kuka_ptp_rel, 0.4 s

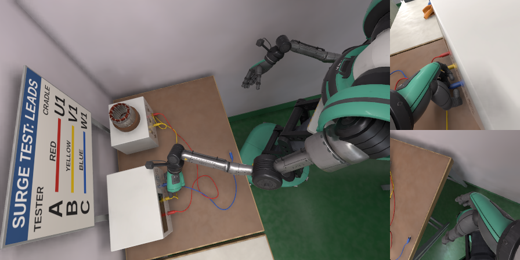R joints -8 16 -18 122 33 -80 81, 340 -25 943, -15 85 -51, 64 -31 -71, 96, tips 15 -12 123, 21 106 124, 4 106 125, -13 107 122, -28 104 102. L joints 19 27 8 68 -14 -89 128, 445 582 882, 38 20 -90, 70 -69 15, 14, tips 17 -26 106, 17 -68 107, 7 -44 73, -10 -39 63, -22 -40 58. Torso joints 396. Base. Camera 239 531 1751, 25 -26 -93, -85 -53 -9

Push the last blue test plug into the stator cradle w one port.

L: PTP_REL {A1 -2.52, A2 0.10, A3 1.18, A4 6.17, A5 0.39, A6 -3.80, A7 -1.12}
L: GRIP(14.0)
L: SET_ring({ring_x 0.1, ring_y -1.2, ring_z 1.8})
